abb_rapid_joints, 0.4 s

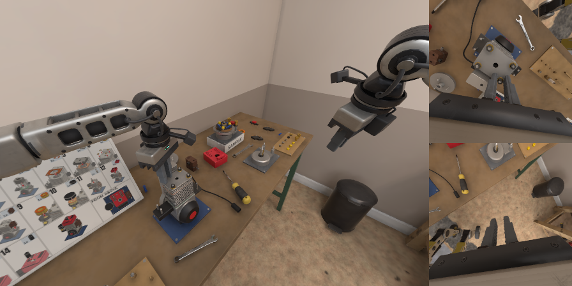R joints 131 76 -113 116 -89 92 18, 409 -362 317, 28 -11 -95, 32 -93 20, 15. L joints 87 22 -85 84 -92 93 125, 487 73 198, 0 -1 -100, -89 45 0, 15. Torso joints 447. Base. Camera 128 -14 540, 82 -13 -55, -16 -99 0
T_ROB_R: MoveAbsJ [131.5,75.7,-113.2,116.3,-88.9,92.4,18.0], vmax, fine, tool0;
T_ROB_R: g_MoveTo 15.2;
T_ROB_L: MoveAbsJ [87.3,22.4,-85.1,84.1,-92.5,93.3,124.9], vmax, fine, tool0;
T_ROB_L: g_MoveTo 15.2;
Set_torso [447.3];
Set_base [0.0,0.0,0.0];

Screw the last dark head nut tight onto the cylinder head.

T_ROB_R: MoveAbsJ [131.4,75.7,-113.2,116.3,-88.9,92.3,18.0], vmax, fine, tool0;
T_ROB_L: MoveAbsJ [87.3,22.5,-85.2,84.2,-92.3,93.4,108.2], vmax, fine, tool0;
T_ROB_L: g_MoveTo 0.2;
Set_base [0.0,0.1,0.0];
